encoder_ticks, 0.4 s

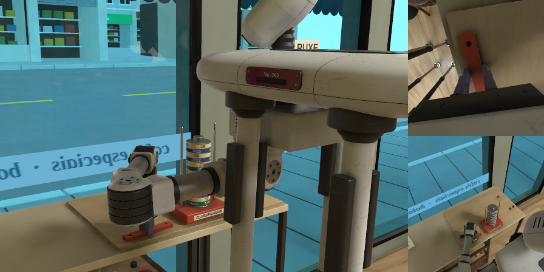R joints -96 88 92 135 93 90 45, 540 163 29, 0 0 -100, 99 11 0, 27. Torso joints 689. Base. Camera -547 744 583, 79 -58 -21, -59 -81 1
958,3046,3097,3581,3108,3076,2559,27,689,0,0,2048

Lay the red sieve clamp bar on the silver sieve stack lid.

959,3072,3042,3582,3053,3097,2558,0,689,0,0,2048
